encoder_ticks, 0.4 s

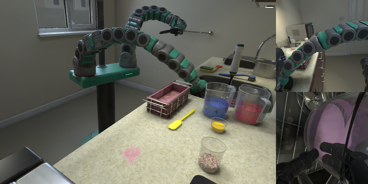R joints 1 22 -16 11 37 8 -30, 893 154 105, 58 42 -70, 58 39 71, 4, tips 0 -13 145, 12 7 145, -12 9 146. L joints 31 4 28 27 27 28 -30, 477 243 450, 33 -94 -7, -94 -32 -15, 126, tips 0 75 145, 12 -74 147, -12 -74 147. Camera 1279 -813 548, -66 63 -40, 67 74 5
2064,2296,1868,2175,2471,2140,1712,4,0,-13,145,12,7,145,-12,9,146,2400,2093,2370,2358,2351,2364,1702,126,0,75,145,12,-74,147,-12,-74,147

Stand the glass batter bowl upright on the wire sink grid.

2107,2299,1839,2171,2532,2134,1683,0,0,17,128,12,-12,135,-12,-12,135,2400,2093,2370,2358,2351,2364,1702,126,0,75,145,12,-74,147,-12,-74,147
